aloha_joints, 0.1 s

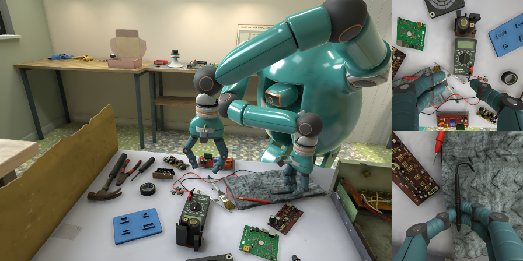R joints 89 -5 -72 83 -120 97 37, 291 199 27, -1 0 -100, -43 -90 1, 4, tips 0 -10 145, 12 11 146, -12 11 147. L joints 138 37 -126 79 -51 58 1, 572 74 163, 1 2 -100, 67 -74 -1, 40, tips 0 29 145, 12 -28 147, -12 -28 147. Torso joints 400. Base. Camera 939 509 525, -55 -72 -41, -80 60 2
[2.416, 0.649, -2.203, 1.381, -0.883, 1.020, 0.025, 0.32, 0.000, 0.029, 0.145, 0.012, -0.028, 0.147, -0.012, -0.028, 0.147, 1.559, -0.079, -1.258, 1.442, -2.101, 1.686, 0.642, 0.03, 0.000, -0.010, 0.145, 0.012, 0.011, 0.146, -0.012, 0.011, 0.147, 0.400, 0.000, 0.000, 0.000]

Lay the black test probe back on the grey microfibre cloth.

[2.416, 0.650, -2.203, 1.382, -0.883, 1.020, 0.025, 0.32, 0.000, 0.029, 0.145, 0.012, -0.028, 0.147, -0.012, -0.028, 0.147, 1.548, -0.076, -1.271, 1.438, -2.112, 1.667, 0.636, 0.00, 0.000, 0.005, 0.137, 0.012, -0.001, 0.141, -0.012, -0.001, 0.142, 0.400, 0.000, 0.000, 0.000]
